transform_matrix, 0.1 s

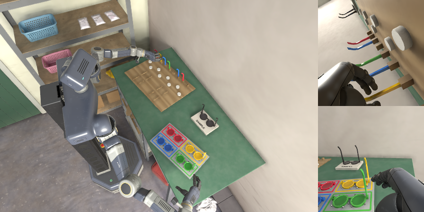R 412 -557 118, 8 75 -66, 96 12 24, 96, tips 15 -12 123, 21 106 124, 4 106 125, -13 107 122, -28 104 102. L 651 460 96, 96 16 -22, -16 99 0, 19, tips 15 -30 124, 24 -64 126, 6 -64 125, -10 -40 66, -21 -39 60. Base. Camera 176 -744 1274, 20 52 -83, 93 -36 0
right matrix: -0.260 0.963 0.076 0.412 0.653 0.117 0.748 -0.557 0.711 0.244 -0.659 0.118; gripper: 0.096; thumb: 0.015 -0.012 0.123; index: 0.021 0.106 0.124; middle: 0.004 0.106 0.125; ring: -0.013 0.107 0.122; little: -0.028 0.104 0.102
left matrix: -0.217 -0.164 0.962 0.651 -0.039 0.986 0.160 0.460 -0.975 -0.003 -0.221 0.096; gripper: 0.019; thumb: 0.015 -0.030 0.124; index: 0.024 -0.064 0.126; middle: 0.006 -0.064 0.125; ring: -0.010 -0.040 0.066; little: -0.021 -0.039 0.060
base: 0.000 0.000 0.000

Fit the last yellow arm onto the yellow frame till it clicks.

right matrix: -0.260 0.963 0.076 0.411 0.652 0.117 0.749 -0.556 0.712 0.245 -0.658 0.118
left matrix: -0.217 -0.166 0.962 0.651 -0.039 0.986 0.161 0.460 -0.975 -0.003 -0.221 0.097; gripper: 0.014; thumb: 0.015 -0.034 0.124; index: 0.024 -0.059 0.126; middle: 0.006 -0.060 0.125
